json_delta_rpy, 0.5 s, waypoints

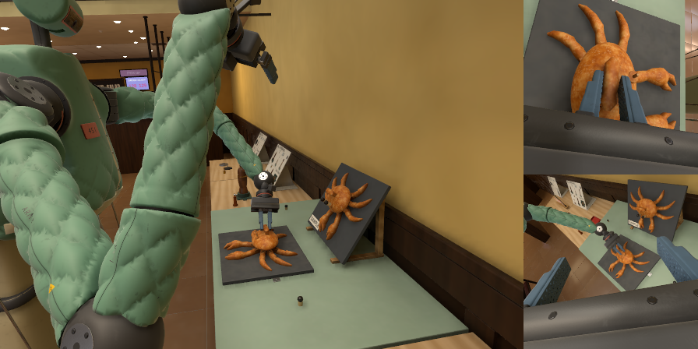R 585 -230 1520, 36 82 -45, 79 -52 -32, 110. L 644 205 961, -9 -69 -71, -99 0 12, 20. Camera 527 -973 1469, 9 97 -24, 99 -11 -6

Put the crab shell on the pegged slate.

{"right": {"position": {"x": 0.9, "y": 0.2, "z": -0.3}}, "left": {"position": {"x": -0.5, "y": -0.6, "z": -8.5}, "rotation": {"roll": 0.1, "pitch": 0.2, "yaw": -0.1}, "grip": 0.18}}
